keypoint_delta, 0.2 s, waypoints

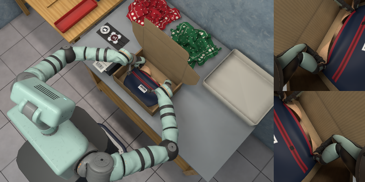R 125 1345 482, -2 100 -5, 43 5 90, 0, tips 12 26 103, 17 35 103, 4 34 103. L -17 1345 623, -4 100 -2, -90 -5 -42, 0, tips 13 -24 104, 17 -35 103, 4 -33 103. Base. Camera 1367, -3 94 33, 100 3 0

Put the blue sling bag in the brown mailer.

R500501499500501503500500503t506534482i496479485m501491494 L499502500501500501501500501t504464482i497520486m501508494
